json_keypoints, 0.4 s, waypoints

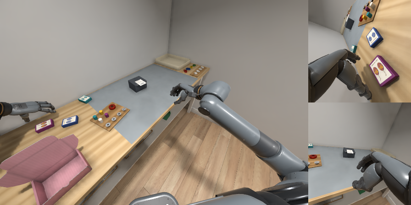R 539 -203 164, 24 42 -87, 96 0 27, 39, tips 17 19 124, 26 75 125, 6 74 125, -15 75 121. L 637 577 67, 38 24 -89, -54 84 0, 96, tips 17 13 122, 29 -106 123, 6 -107 125, -18 -107 121. Base. Head -10 43. Camera 132 -14 536, 72 -13 -68, -17 -98 0
{"right": {"points": [510.7, -254.3, 269.1, 511.0, -203.5, 156.5, 567.9, -203.2, 172.2], "thumb": [17.0, 19.0, 123.7], "index": [26.1, 74.8, 124.7], "middle": [5.6, 74.3, 124.6], "ring": [-15.1, 75.3, 121.2]}, "left": {"points": [591.8, 548.0, 174.6, 605.8, 625.7, 67.2, 668.0, 527.8, 67.2], "thumb": [16.9, 12.7, 122.0], "index": [29.1, -106.0, 123.5], "middle": [5.6, -106.9, 124.6], "ring": [-18.0, -107.0, 121.0]}, "base": [0.0, 0.0, 0.000], "head": [-0.176, 0.751]}

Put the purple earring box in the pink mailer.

{"right": {"points": [510.6, -254.7, 267.5, 510.7, -203.4, 155.0, 568.1, -203.4, 170.8], "thumb": [17.0, 18.0, 123.8], "index": [26.5, 74.8, 124.9], "middle": [5.6, 74.7, 124.7], "ring": [-15.4, 75.2, 121.2]}, "left": {"points": [586.0, 546.3, 175.3, 599.6, 623.1, 67.2, 661.0, 524.6, 67.2], "index": [29.1, -105.9, 123.5]}, "base": [0.3, 0.0, 0.000], "head": [-0.175, 0.749]}
